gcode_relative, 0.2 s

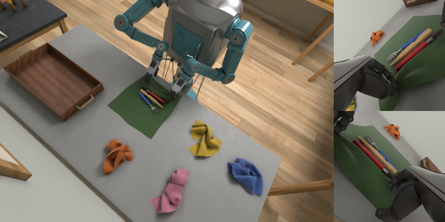R 329 -90 829, 0 0 -100, 100 1 0, 52, tips 15 13 124, 21 80 125, 4 80 125. L 350 107 849, 3 0 -100, -100 0 -3, 0, tips 21 -43 123, 23 -56 124, 5 -40 122. Base. Camera 949 357 1792, -44 -20 -87, -60 79 12

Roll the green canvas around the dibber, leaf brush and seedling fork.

T1 G91 G1 X0.0 Y0.0 Z0.0 A0.0 B0.0 C0.0 S52.2
T2 G91 G1 X0.0 Y-0.1 Z0.4
